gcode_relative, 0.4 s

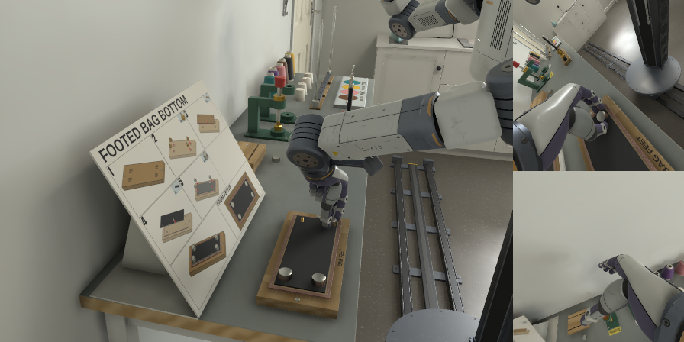R 544 -362 458, 49 66 -57, 75 -65 -11, 96, tips 15 -12 123, 21 106 124, 4 106 125, -13 107 122, -28 104 102. L 470 250 42, 0 1 -100, 40 92 1, 24, tips 15 -27 124, 24 -66 125, 7 -67 125, -10 -41 60, -22 -40 55. Base. Camera 576 1036 515, 5 -90 -43, -100 -6 2

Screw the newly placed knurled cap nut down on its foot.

T2 G91 G1 X-0.6 Y-0.8 Z0.8 A0.0 B0.1 C37.9 S24.2
T2 M100 (ring) 0.0 0.3 1.3
T2 M100 (little) -0.3 0.3 2.2
